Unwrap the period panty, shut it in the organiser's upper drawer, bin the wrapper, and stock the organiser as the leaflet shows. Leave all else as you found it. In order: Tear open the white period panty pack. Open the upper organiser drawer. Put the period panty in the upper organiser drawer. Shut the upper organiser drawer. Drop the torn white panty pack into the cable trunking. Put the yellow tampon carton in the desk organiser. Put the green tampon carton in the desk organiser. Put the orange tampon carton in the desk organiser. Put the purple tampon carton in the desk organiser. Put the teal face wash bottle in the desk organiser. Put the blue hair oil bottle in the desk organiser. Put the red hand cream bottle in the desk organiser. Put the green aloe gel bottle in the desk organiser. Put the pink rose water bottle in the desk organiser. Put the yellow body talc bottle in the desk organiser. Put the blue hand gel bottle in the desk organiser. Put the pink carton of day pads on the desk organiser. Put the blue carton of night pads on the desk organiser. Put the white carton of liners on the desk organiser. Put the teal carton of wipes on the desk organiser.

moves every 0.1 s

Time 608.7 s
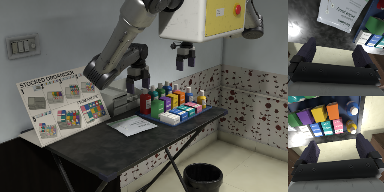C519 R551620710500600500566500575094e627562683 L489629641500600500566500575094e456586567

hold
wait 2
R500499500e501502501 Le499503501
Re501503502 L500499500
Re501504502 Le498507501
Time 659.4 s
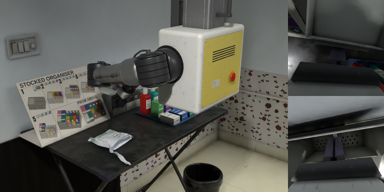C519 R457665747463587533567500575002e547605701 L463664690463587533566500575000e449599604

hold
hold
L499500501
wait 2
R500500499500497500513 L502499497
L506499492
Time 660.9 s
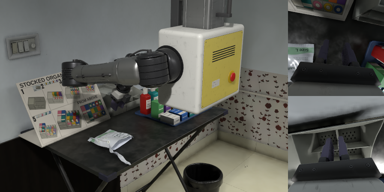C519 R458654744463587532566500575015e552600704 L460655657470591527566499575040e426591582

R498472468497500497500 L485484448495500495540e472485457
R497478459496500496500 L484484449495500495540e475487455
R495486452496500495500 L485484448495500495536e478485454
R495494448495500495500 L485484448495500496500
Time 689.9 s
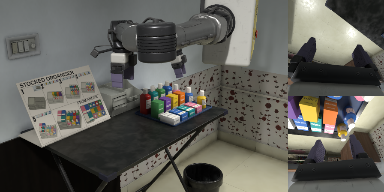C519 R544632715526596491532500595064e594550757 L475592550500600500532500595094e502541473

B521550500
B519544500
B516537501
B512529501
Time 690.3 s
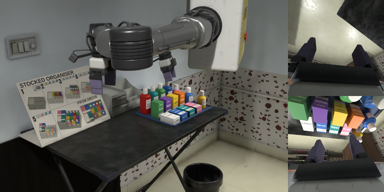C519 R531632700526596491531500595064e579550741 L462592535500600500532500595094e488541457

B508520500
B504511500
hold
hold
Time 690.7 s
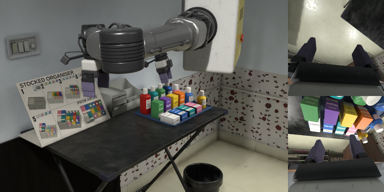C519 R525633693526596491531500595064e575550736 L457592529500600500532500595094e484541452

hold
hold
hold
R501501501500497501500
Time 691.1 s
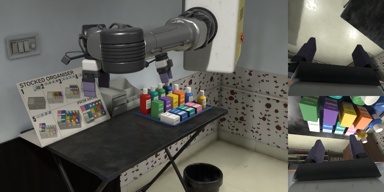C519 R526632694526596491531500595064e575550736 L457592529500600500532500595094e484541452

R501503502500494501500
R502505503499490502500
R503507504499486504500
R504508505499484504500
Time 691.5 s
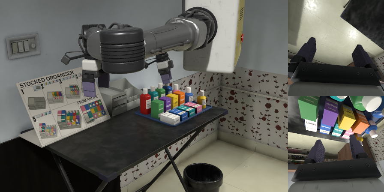C519 R527635695524597494517502599064e577551736 L457592529500600500532500595094e484541452

R504508505499483504500
R503509505499482505500
R504509505499482505500
R504508505499482504500
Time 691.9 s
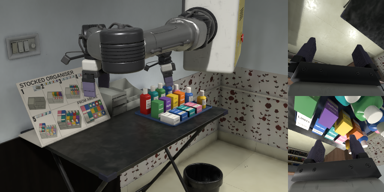C519 R528638697518598498490504599064e579551736 L457592529500600500532500595094e484541452

R504508505499482504500
R504509505498483505500
R504509504498483505500
R504508504499482504500
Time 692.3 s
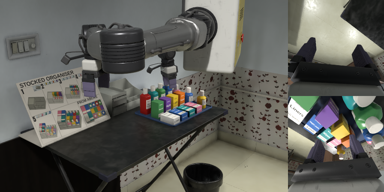C519 R530642700512599500463504593064e583552735 L457592529500600500532500595094e484541452

R503508505499482504500
R503508505499483505500
R504509505499483505500
R504508504499483504500
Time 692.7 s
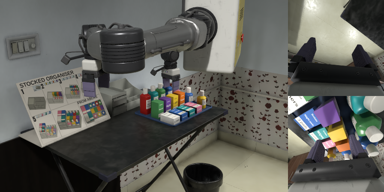C519 R531645701505600501442503582064e586552735 L457592529500600500532500595094e484541452

R503507504499485504500
R502505503499489503500
R502504502500493502500
R500502501500496501500
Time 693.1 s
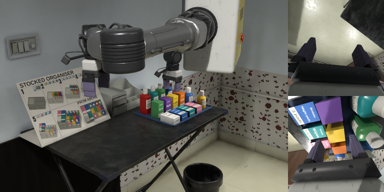C519 R533648703500600500427500568064e588551735 L457592529500600500532500595094e484541452

hold
hold
hold
R500503499
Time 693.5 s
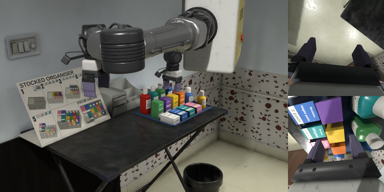C519 R533649703500600500425500567064e588551735 L457592529500600500532500595094e484541452

R501508500
R501513500
R501517500
R500518500
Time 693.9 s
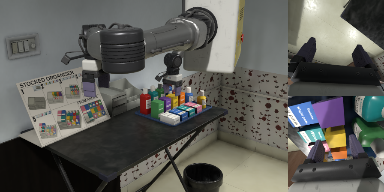C519 R533654703500600500425500567064e585553735 L457592529500600500532500595094e484541452

R500516500
R501512500
R501508500
R500503500
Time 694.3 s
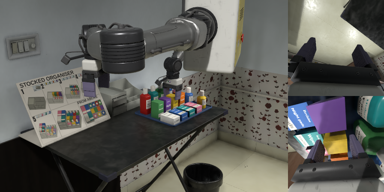C519 R533660703500600500425500567064e582556735 L457592529500600500532500595094e484541452

hold
R500500500500500500484
R500500500
hold
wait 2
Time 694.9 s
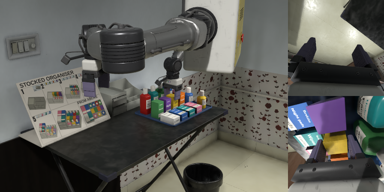C519 R533660703500600500425500567052e582556735 L457592529500600500532500595094e484541452

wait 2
R500500500500500500497
hold
R500500500500500500496
R500500500500500500509
R500499500500500500490
R499495500
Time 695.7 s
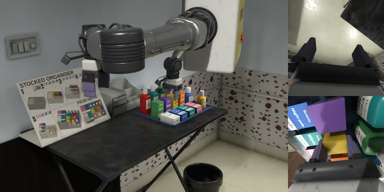C519 R533659703500600500425500567048e582556735 L457592529500600500532500595094e484541452

R498488501
R496475502
R494464503
R494469502
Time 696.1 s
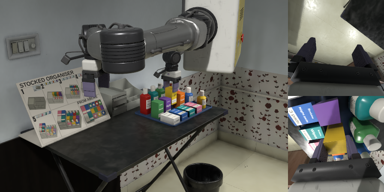C519 R531647704500600500425500567046e587552735 L457592529500600500532500595094e484541452

R497486500
hold
hold
hold
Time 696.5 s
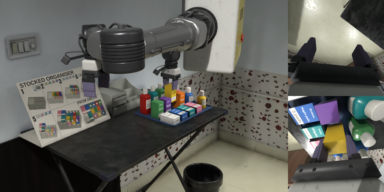C519 R530646704500600500425500567046e589551734 L457592529500600500532500595094e484541452

R498493501500500500508
R496484501
R492472503
R489463504
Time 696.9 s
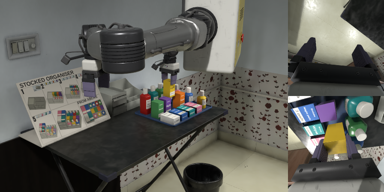C519 R528637704500600500425500567046e591549734 L457592529500600500532500595094e484541452

R484459505
R479461506
R471471508
R463482511
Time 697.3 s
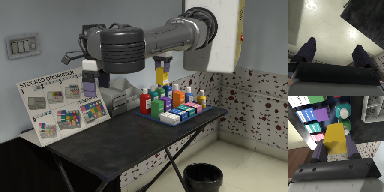C519 R517622708500600500425500567047e590547734 L457592529500600500532500595094e484541452

R456492513
R452499514
R451505514e453502502
R452508514
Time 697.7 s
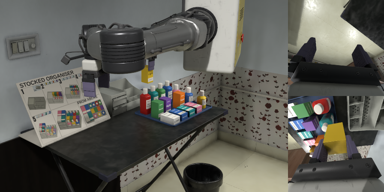C519 R497622714500600500425501566047e573548736 L457592529500600500532500595094e484541452

R452511515
R453515515
R454517514
R454516514
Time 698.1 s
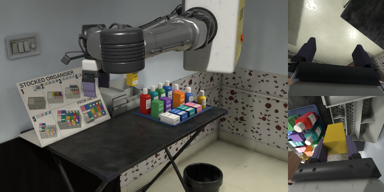C519 R478628720500600499425501567047e553552734 L457592529500600500532500595094e484541452

R456515513501499500500e457509487
R461515512e460509486
R471512510e473507489
R482508506
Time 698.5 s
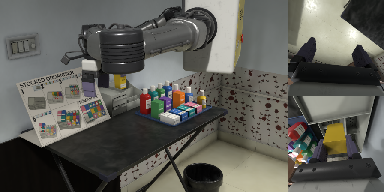C519 R461634725501600500425500566047e537556729 L457592529500600500532500595094e484542452

R492503503
hold
hold
hold
R500500501
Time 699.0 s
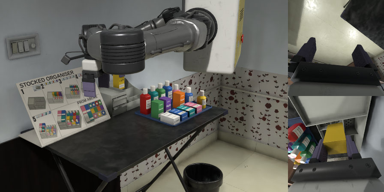C519 R459634725500600500425500566047e535556728 L457592529500600500532500595094e484542452

R500501501
R500504500
R499509499
R499517498
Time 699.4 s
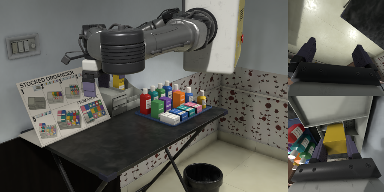C519 R459637725500600500425500566047e534558727 L457592529500600500532500595094e484542452

R498523498499501501500
R498527498
R498529499
R498530500
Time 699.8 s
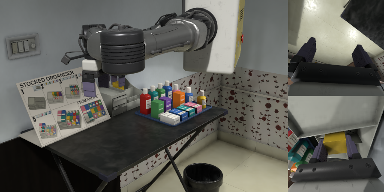C519 R458650725500600499425500567047e531564725 L457592529500600500532500595094e484542452

R498528499e489513490
R498523499
R498517499
R499511499
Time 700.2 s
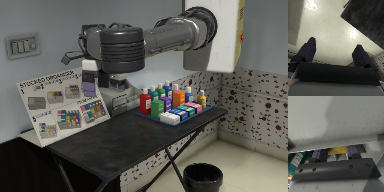C519 R458658724500600499425500566047e527569721 L457592529500600500532500595094e484541452

R500505500500500500510
R500502500500500500509
hold
hold
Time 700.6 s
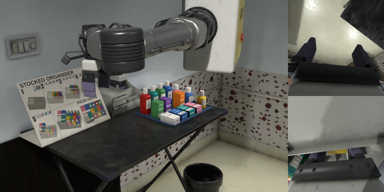C519 R457660724500600499425500567056e527570720 L457592529500600500532500595094e484541452

R500500500
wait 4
R500493500
R501485499
R505475496
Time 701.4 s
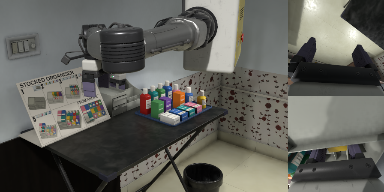C519 R458657724500600499425500567056e528569721 L457592529500600500532500595094e484541452

R511469492500500500508
R522471484
R531476476e527481517
R538482470e528483515
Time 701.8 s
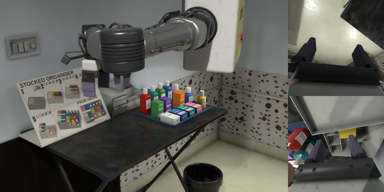C519 R466644717499600500425500567064e538560728 L457592529500600500532500595094e484541452

R541486468
R542490467
R543493466500500499500
R543496466
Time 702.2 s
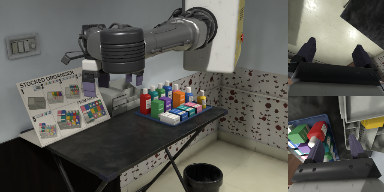C519 R482640705499600500425499567064e551556733 L457592529500600500532500595094e484541452

R543499466
R542502466
R541506468e513504501
R536513472e507506500
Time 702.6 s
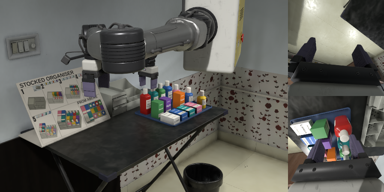C519 R503640688500600500425500567064e559557734 L457592529500600500532500595094e484541452

R529519477e503510499
R519520484
R511517491
R505509496
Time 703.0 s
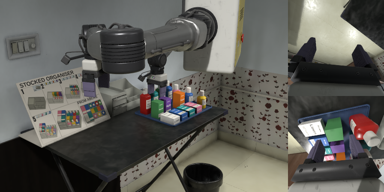C519 R512647681500600500425500567064e560562734 L457592529500600500532500595094e484541452

hold
hold
hold
R499504501
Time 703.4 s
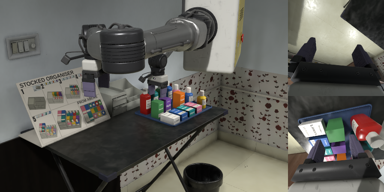C519 R512648680500600500425500567064e560562734 L457592529500600500532500595094e484541452

R499508500
R500514499
R500518500
R500518500
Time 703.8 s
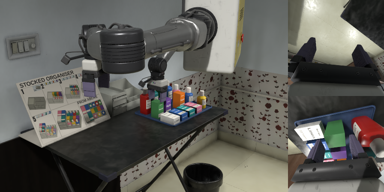C519 R512655680500600500425500567064e558565733 L457592529500600500532500595094e484541452

R500516500
R500512500
R500507500
R500503500
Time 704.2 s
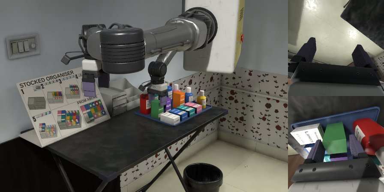C519 R512660680500600500425500567064e556568732 L457592529500600500532500595094e484541452

hold
hold
R500500500500501500497
hold
hold
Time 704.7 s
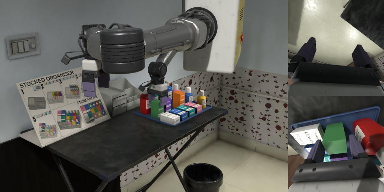C519 R512660680500600500426500567064e556568732 L457592529500600500532500595094e484541452

hold
hold
R500500500500500500497
hold
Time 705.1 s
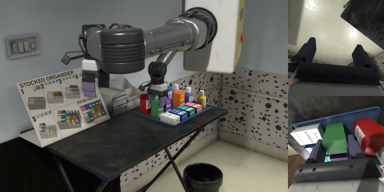C519 R512660680500600500426500567058e556568732 L457592529500600500532500595094e484541452

R500500500500500500497
hold
R500500500500500500497
hold
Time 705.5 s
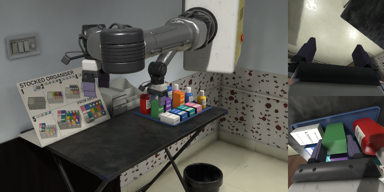C519 R512660680500600500426500567052e556568732 L457592529500600500532500595094e484541452

R500500500500500500497
hold
R500500500500500500497
hold
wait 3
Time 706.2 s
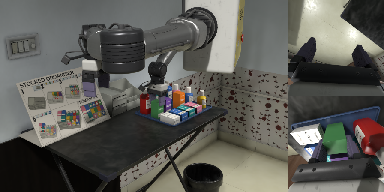C519 R512660680500600500426500567049e556568732 L457592529500600500532500595094e484541452

R500495500
R499489501
R497477503
R495466505e507480506
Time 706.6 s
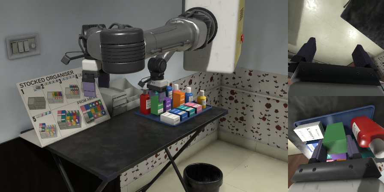C519 R511652681500600500426500567049e558565733 L457592529500600500532500595094e484541452

R494458507
R493453508
R492452509
R490454511
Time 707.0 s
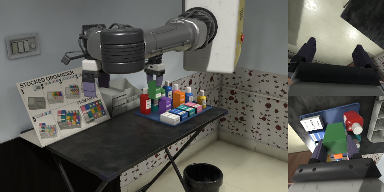C519 R509635684500600500426500567049e563555735 L457592529500600500532500595094e484541452

R485461516
R480472522
R474484530
R469494534e491492500
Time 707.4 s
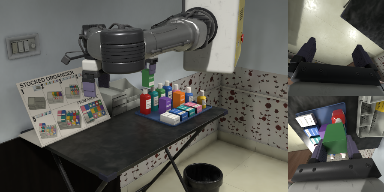C519 R499621696500600500426500567049e566550736 L457592529500600500532500595094e484541452

R466501536
R466505537
R467510537
R468515536
